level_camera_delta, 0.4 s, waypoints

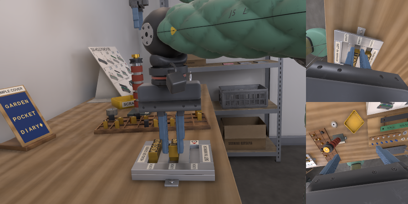R -50 -95 1102, 0 100 0, 10 0 100, 110. L 25 184 470, 0 100 0, -99 0 15, 17. Camera 234, -1 20 98, 100 7 0

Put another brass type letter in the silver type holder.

R500500500500500500500 L501500502500500500483
